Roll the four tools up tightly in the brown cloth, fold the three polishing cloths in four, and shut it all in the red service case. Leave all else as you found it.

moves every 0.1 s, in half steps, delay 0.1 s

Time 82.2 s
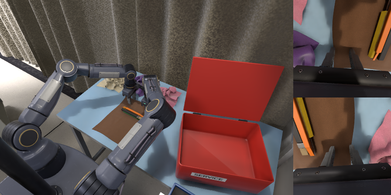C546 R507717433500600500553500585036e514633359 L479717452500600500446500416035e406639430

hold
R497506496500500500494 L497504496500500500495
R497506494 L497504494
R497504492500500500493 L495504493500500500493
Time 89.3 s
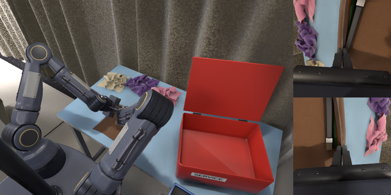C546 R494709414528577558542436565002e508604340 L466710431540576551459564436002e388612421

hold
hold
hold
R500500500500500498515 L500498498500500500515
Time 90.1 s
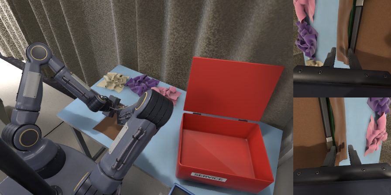C546 R495710414529577557541436565030e508604340 L466710431540576551459565436030e388612421

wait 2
R497496496500500502507 L500496498500500500507
R495492497500498502514 L499492496498500500514
R493484495498498502500 L501484494496500501500
R493480493497498505520 L501480492494500503520
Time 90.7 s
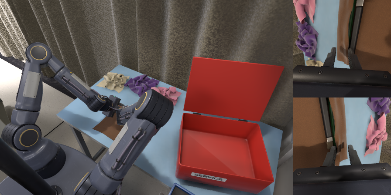C546 R494709413528577557541436565030e507603339 L466709431540577550459564435030e387610420

R491478493495498505500 L498476490492500503500
R491478493495498505500 L498478490492502503500
R491482495 L499482492494502501500
R495488497498500502500 L501488494
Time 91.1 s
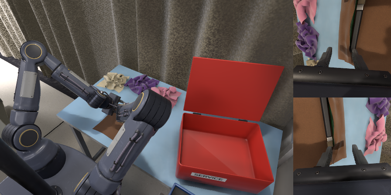C546 R492704412524580555543440568050e505599335 L466705429539580546457560432050e385607417

R497494496498500502500 L499494496498500500500
hold
R500498498
L500498498
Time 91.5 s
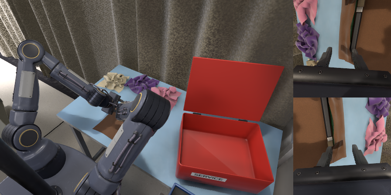C546 R492703412524580555543441568050e505598334 L466704429539581545457559431050e385606416

R498500498500500500503 L500498498500500500505
R498500500498500502500 L500498498498500500500
R499500504495500505506 L500500500492500503509
R500500510489500508500 L502502502487500506500
R496500515484498513503 L504502501481500509505
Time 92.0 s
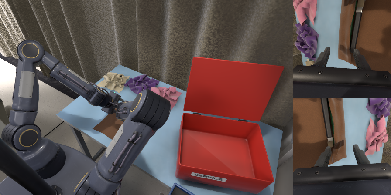C546 R492704413522582552545444570056e505599335 L466704429537583542456556429059e384606416

R493500519479498518500 L506504501475502510500
R494500523477498520503 L506502501471502511505
R492500526476498523500 L506502501470502513500
R492500524474498523503 L508502501470502513505
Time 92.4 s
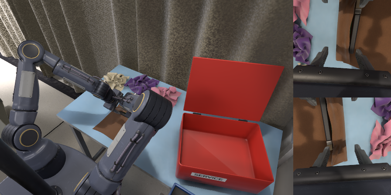C546 R491704418511591540550461577062e509603337 L467704430531591526452539421069e383609419

R492498522474498523500 L508502499468502514500
R492498522476498523500 L506502499470502511500
R492498522477498522500 L506502499470502511500
R494500521479498520500 L506504499473502511500
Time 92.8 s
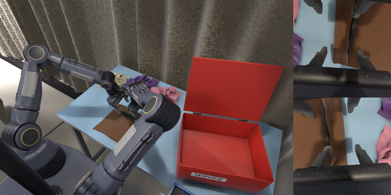C546 R490704423495597522553484583065e515613343 L469705430523597505448517416074e384617425

R497502519482498515500 L506508499477502510500
R498504514488498510500 L502514500485502507500
R500506510493500505500 L500518498492500503500
R501510508496500503500 L500524498
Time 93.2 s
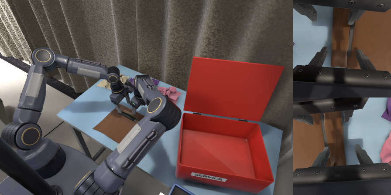C546 R489704426485598511553499585065e516620349 L470707430517598491446501416074e387623428

R505512507 L500526500
R505512505 L500526500500500500500
R505510505 L498524498
R503508504 L498520498
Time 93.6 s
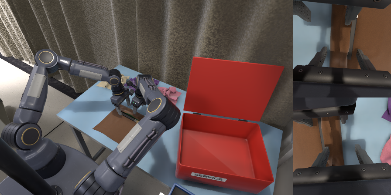C546 R490707428484598510553500585065e516622350 L470713430516598490447500415074e388626429

R500506502 L500514498
R500504502 L500508498
hold
hold
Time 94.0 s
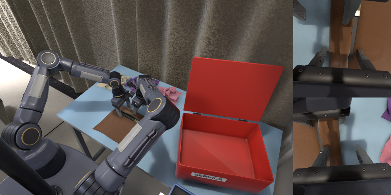C546 R491708429484598510553500585065e516623351 L470716430516598490447500415074e389627430

hold
L500500500500500500497
L500500500500500500496
L500498500
L500498500
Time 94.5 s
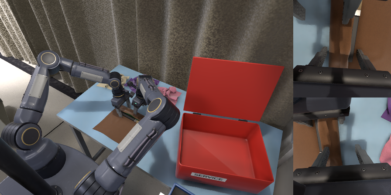C546 R491709429484598510553500585065e516623351 L470716430516598490447500415074e389627430

hold
L500500500500500500497
L500498502
L502498502500500500497
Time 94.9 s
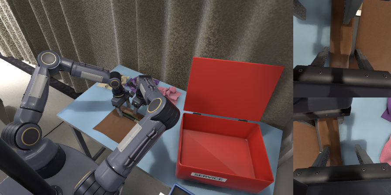C546 R491709429484598510553500585065e516623351 L471716431516598490447500415067e389627430

hold
L500500498500500500497
hold
L500498498500500500497
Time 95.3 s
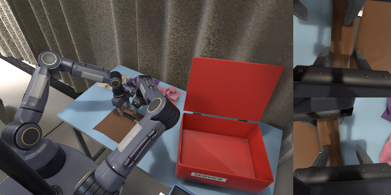C546 R491709429484598510553500585065e516623351 L471716431516598490447500415061e389628430

L500498498
L500498498500500500497
hold
L498498500500500500497
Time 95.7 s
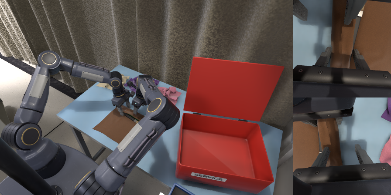C546 R491709429484598510553500585065e516623351 L471716431516598490447500415055e389628430

hold
L500498498
L500498498500500500497
hold
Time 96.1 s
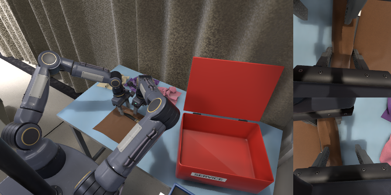C546 R491709429484598510553500585065e516623351 L471716431516598490447500415049e389628430

L500500498500500500497
hold
L500498498500500500497
hold
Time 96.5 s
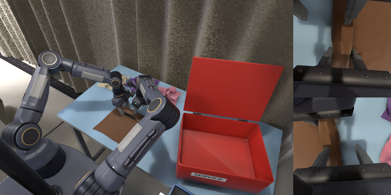C546 R491709429484598510553500585065e516623351 L471716431516598490447500415045e390628430

hold
L498500498
hold
hold
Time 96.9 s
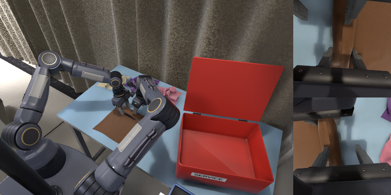C546 R491709429484598510553500585065e516623351 L471716431516598489447500415045e390628430

hold
hold
hold
hold
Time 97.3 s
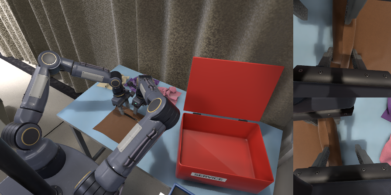C546 R491709429484598510553500585065e516623351 L471716431516598490447500415046e389628430

hold
hold
hold
L500500498500500500497
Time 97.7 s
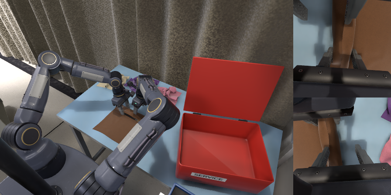C546 R491709429484598510553500585065e516623351 L471716431516598489447500415045e389628430

L500498498502500500508
hold
hold
hold
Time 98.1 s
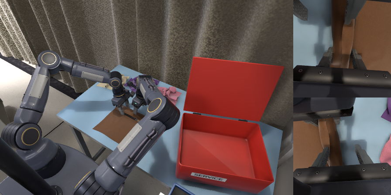C546 R491709429484598510553500585065e516623351 L471716431516598490447500415045e389627430

hold
hold
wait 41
R499498496
R496498490
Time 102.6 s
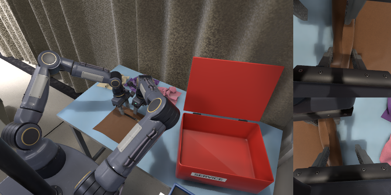C546 R491709429484598510553500585065e516623351 L471716431516598490447500415045e389627430

R491500485
R484500476
R480500467
R477498461
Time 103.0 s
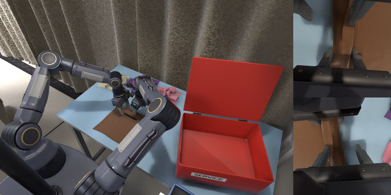C546 R489709426484598510553500585065e516620349 L471716431516598490447500415045e389627430

R477498461
R478498465
R480502467
R486504476
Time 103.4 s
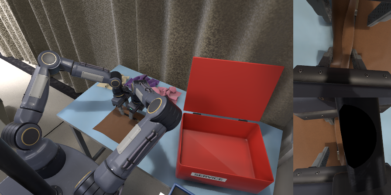C546 R484709419484598510553500585065e516616345 L471716431516598490447500415045e390627430

R491508485
R497506494
R497506496
hold
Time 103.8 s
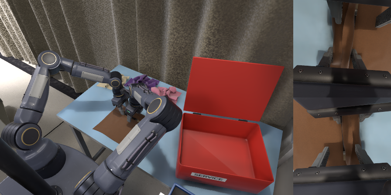C546 R483710416484598510553500585065e516616345 L471716431516598490447500415045e390627430

hold
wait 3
R500500498
R500502498
R500504498
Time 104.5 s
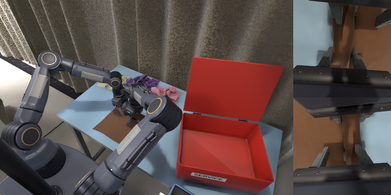C546 R483711416484598510553500585065e516616345 L471716431516598490447500415045e390627430

R498504500
R498504500
R498504498
R500498498
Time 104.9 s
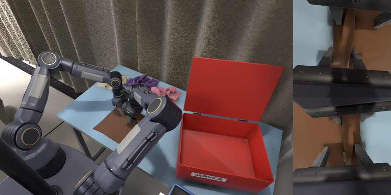C546 R483712416484598510553500585065e516617345 L471716431516598490447500415045e390627430

hold
hold
hold
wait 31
R497500492
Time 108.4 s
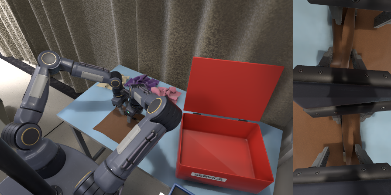C546 R483712416484598510553500585065e516617345 L471716431516598490447500415045e390627430

R494500489
R494498487
R492498489
R492498489
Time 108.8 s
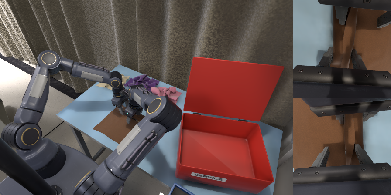C546 R482712414484598510553500585065e516616344 L471716431516598490447500415045e390627430

R492498489
R494498487
R494500489500500502500
R497500492
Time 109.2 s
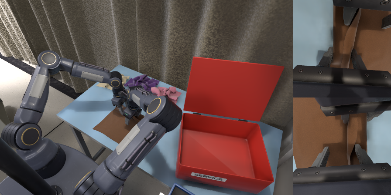C546 R480711412484598510553500585065e516615344 L471716431516598490447500415045e390627430

hold
hold
R498498498
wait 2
R497500496
R495502493
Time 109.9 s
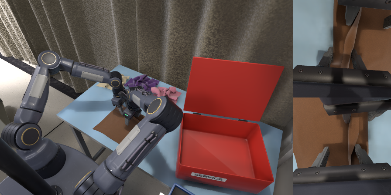C546 R480712412483598510553500585065e516615343 L471716431516598490447500415045e389627430

R494502489
R494502489
R494504489500502498500
R492504489
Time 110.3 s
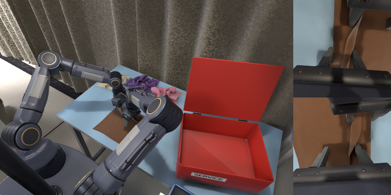C546 R479712410483598510553500585065e516614343 L471716431516598490447500415045e390627430

R492500489
R494500489
R494502489
hold
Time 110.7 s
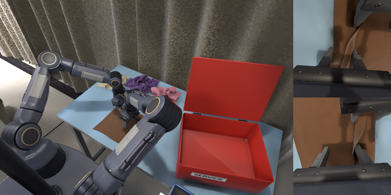C546 R478713408484598510554500584065e515613342 L471716431516598490447500415045e390627430

R497500496
hold
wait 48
R497500496
R497502494500498500500
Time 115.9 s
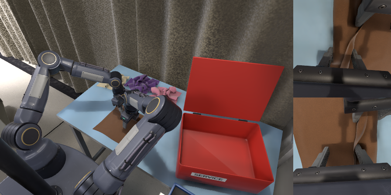C546 R477713408484598510554500584065e515613342 L471716431516598490447500415045e390627430

R496504490
R494504489
R494506489
R495508493
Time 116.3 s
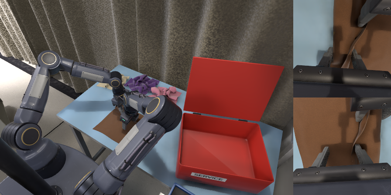C546 R476714406484598510553500585065e515612342 L471716431516598490447500415045e390627430

R497508494
R497506494
R497502496
hold
